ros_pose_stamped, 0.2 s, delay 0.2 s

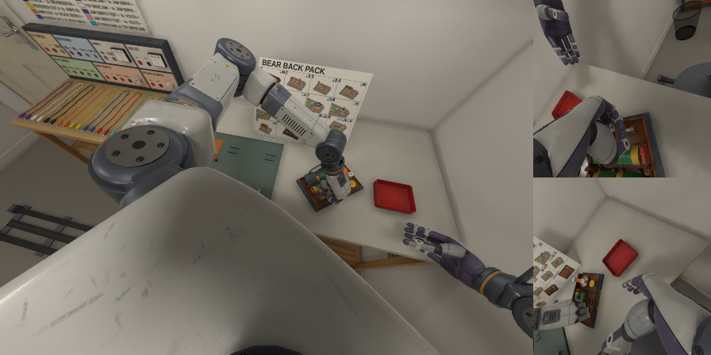R 443 -135 146, -18 89 -41, 79 -11 -60, 96, tips 15 -12 123, 21 106 124, 4 106 125, -13 107 122, -28 104 102. L 425 96 39, -1 20 -98, -7 98 20, 0, tips 18 -40 106, 20 -51 108, 7 -44 69, -10 -41 61, -21 -40 55. Base. Head 47 60. Camera 95 49 631, 33 36 -87, 74 -68 0
right_pose: {position: {x: 0.4433, y: -0.1352, z: 0.1463}, orientation: {x: -0.726, y: -0.422, z: -0.173, w: 0.515}}
right_gripper: {position: 0.0960}
right_thumb: {thumb_x: 0.0150, thumb_y: -0.0121, thumb_z: 0.1231}
right_index: {index_x: 0.0211, index_y: 0.1057, index_z: 0.1242}
right_middle: {middle_x: 0.0040, middle_y: 0.1064, middle_z: 0.1253}
right_ring: {ring_x: -0.0125, ring_y: 0.1067, ring_z: 0.1216}
right_little: {little_x: -0.0281, little_y: 0.1044, little_z: 0.1022}
left_pose: {position: {x: 0.4252, y: 0.0956, z: 0.0389}, orientation: {x: 0.034, y: -0.994, z: -0.101, w: 0.002}}
left_gripper: {position: 0.0000}
left_thumb: {thumb_x: 0.0178, thumb_y: -0.0399, thumb_z: 0.1062}
left_index: {index_x: 0.0196, index_y: -0.0510, index_z: 0.1079}
left_middle: {middle_x: 0.0066, middle_y: -0.0442, middle_z: 0.0685}
left_ring: {ring_x: -0.0097, ring_y: -0.0415, ring_z: 0.0609}
left_little: {little_x: -0.0215, little_y: -0.0396, little_z: 0.0551}
base: {forward: 0.0000, left: 0.0000, turn_left: 0.000}
head: {pan: 0.826, tilt: 1.055}

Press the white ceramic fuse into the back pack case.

right_thumb: {thumb_x: 0.0149, thumb_y: -0.0120, thumb_z: 0.1231}
right_index: {index_x: 0.0211, index_y: 0.1056, index_z: 0.1243}
right_ring: {ring_x: -0.0126, ring_y: 0.1067, ring_z: 0.1216}
right_little: {little_x: -0.0281, little_y: 0.1043, little_z: 0.1022}
left_pose: {position: {x: 0.4254, y: 0.0957, z: 0.0292}, orientation: {x: 0.033, y: -0.994, z: -0.102, w: 0.002}}
left_thumb: {thumb_x: 0.0182, thumb_y: -0.0423, thumb_z: 0.1049}
left_index: {index_x: 0.0200, index_y: -0.0484, index_z: 0.1064}
left_middle: {middle_x: 0.0066, middle_y: -0.0442, middle_z: 0.0684}
left_ring: {ring_x: -0.0098, ring_y: -0.0417, ring_z: 0.0607}
left_little: {little_x: -0.0215, little_y: -0.0406, little_z: 0.0551}
